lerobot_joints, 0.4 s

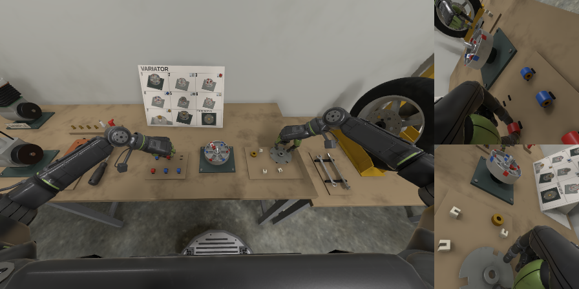R joints 56 62 -65 86 107 -62 -60, 481 -303 834, 0 0 -100, 32 95 1, 19, tips 15 23 124, 15 71 125, 6 43 74, -10 40 66, -21 39 60. L joints 39 56 -50 100 89 -56 -70, 469 214 808, 31 -1 -95, 0 100 -1, 4, tips 15 -32 124, 16 -58 126, 7 -43 74, -10 -41 66, -21 -39 60. Torso joints 391. Base. Head -1 51. Camera 98 -2 1353, 62 -1 -78, -2 -100 0
{"right_j1.pos": 56.4, "right_j2.pos": 62.3, "right_j3.pos": -64.7, "right_j4.pos": 85.7, "right_j5.pos": 107.3, "right_j6.pos": -61.9, "right_j7.pos": -60.3, "right_grip.pos": 20, "right_thumb_x.pos": 15.0, "right_thumb_y.pos": 22.9, "right_thumb_z.pos": 123.9, "right_index_x.pos": 15.3, "right_index_y.pos": 71.2, "right_index_z.pos": 125.0, "right_middle_x.pos": 6.3, "right_middle_y.pos": 43.3, "right_middle_z.pos": 74.2, "right_ring_x.pos": -9.7, "right_ring_y.pos": 40.3, "right_ring_z.pos": 66.0, "right_little_x.pos": -21.0, "right_little_y.pos": 38.9, "right_little_z.pos": 59.8, "left_j1.pos": 38.7, "left_j2.pos": 55.8, "left_j3.pos": -49.6, "left_j4.pos": 100.3, "left_j5.pos": 89.2, "left_j6.pos": -55.9, "left_j7.pos": -69.6, "left_grip.pos": 4, "left_thumb_x.pos": 15.2, "left_thumb_y.pos": -31.7, "left_thumb_z.pos": 124.2, "left_index_x.pos": 15.7, "left_index_y.pos": -58.2, "left_index_z.pos": 126.2, "left_middle_x.pos": 6.6, "left_middle_y.pos": -43.4, "left_middle_z.pos": 73.8, "left_ring_x.pos": -9.8, "left_ring_y.pos": -40.6, "left_ring_z.pos": 65.6, "left_little_x.pos": -21.1, "left_little_y.pos": -38.8, "left_little_z.pos": 59.8, "t1.pos": 390.9, "forward.pos": 0.0, "left.pos": 0.0, "turn_left.pos": 0.0, "pan.pos": -0.9, "tilt.pos": 51.4}

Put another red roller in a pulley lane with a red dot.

{"right_j1.pos": 56.4, "right_j2.pos": 62.4, "right_j3.pos": -64.7, "right_j4.pos": 85.7, "right_j5.pos": 107.4, "right_j6.pos": -61.9, "right_j7.pos": -60.3, "right_grip.pos": 20, "right_thumb_x.pos": 15.2, "right_thumb_y.pos": 23.2, "right_thumb_z.pos": 123.9, "right_index_x.pos": 15.3, "right_index_y.pos": 70.5, "right_index_z.pos": 125.1, "right_middle_x.pos": 6.3, "right_middle_y.pos": 43.4, "right_middle_z.pos": 74.4, "right_ring_x.pos": -9.8, "right_ring_y.pos": 39.7, "right_ring_z.pos": 65.4, "right_little_x.pos": -20.8, "right_little_y.pos": 38.8, "right_little_z.pos": 59.8, "left_j1.pos": 39.7, "left_j2.pos": 56.4, "left_j3.pos": -49.2, "left_j4.pos": 101.4, "left_j5.pos": 89.5, "left_j6.pos": -57.0, "left_j7.pos": -68.3, "left_grip.pos": 0, "left_thumb_x.pos": 16.1, "left_thumb_y.pos": -45.8, "left_thumb_z.pos": 119.3, "left_index_x.pos": 17.9, "left_index_y.pos": -44.1, "left_index_z.pos": 120.4, "left_middle_x.pos": 6.6, "left_middle_y.pos": -43.4, "left_middle_z.pos": 70.8, "left_ring_x.pos": -9.8, "left_ring_y.pos": -40.6, "left_ring_z.pos": 62.6, "left_little_x.pos": -20.1, "left_little_y.pos": -38.8, "left_little_z.pos": 56.6, "t1.pos": 390.9, "forward.pos": -0.1, "left.pos": -0.2, "turn_left.pos": 0.0, "pan.pos": -0.9, "tilt.pos": 51.4}
